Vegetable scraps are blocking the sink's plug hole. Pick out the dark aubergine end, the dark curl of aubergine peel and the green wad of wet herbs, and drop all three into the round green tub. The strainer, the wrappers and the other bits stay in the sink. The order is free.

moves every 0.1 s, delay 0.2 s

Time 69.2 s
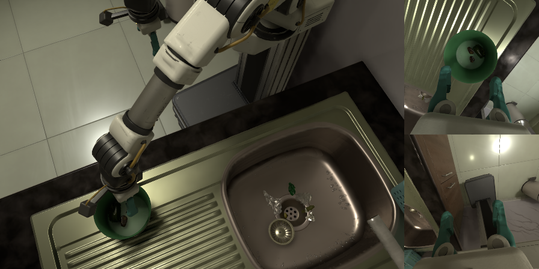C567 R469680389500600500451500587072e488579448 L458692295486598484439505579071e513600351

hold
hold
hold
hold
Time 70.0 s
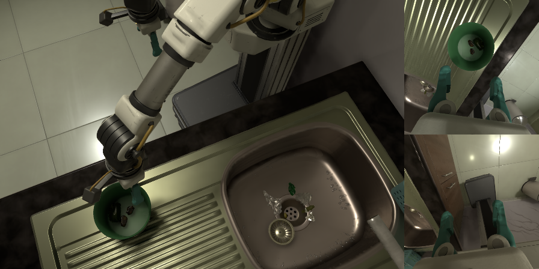C567 R469680389500600500451500587072e488579448 L461685299487598484439505579072e516594355

hold
hold
hold
hold
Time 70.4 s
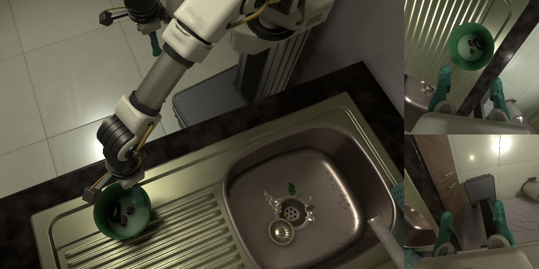C567 R469680389500600500451500587072e487579448 L461685299487598484439505579072e516594355

done
